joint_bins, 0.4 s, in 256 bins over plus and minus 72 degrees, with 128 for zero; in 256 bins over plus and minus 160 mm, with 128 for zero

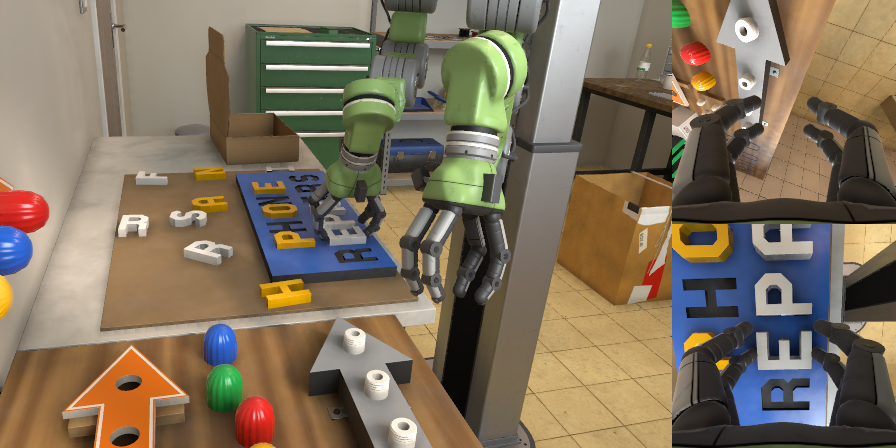R joints -62 7 67 24 100 158 -10, 314 156 868, 0 -36 -93, -100 0 0, 68, tips 18 -42 147, 18 41 147, -18 40 147, -18 -40 146. L joints 58 -25 72 82 127 138 83, 305 561 962, 18 31 -93, -95 -20 -25, 50, tips 18 33 147, 18 -33 147, -18 -33 147, -18 33 146. Torso joints 687. Base. Camera 610 1105 1292, -26 -88 -39, -96 26 6

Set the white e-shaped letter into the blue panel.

128 128 128 128 128 128 128 161 128 128 128 128 128 128 128 134 128 128 122 128 128 128 128 128 128 128 128 102 128 128 128 128 128 128 128 128 128 128 128 128 128 128 128 128
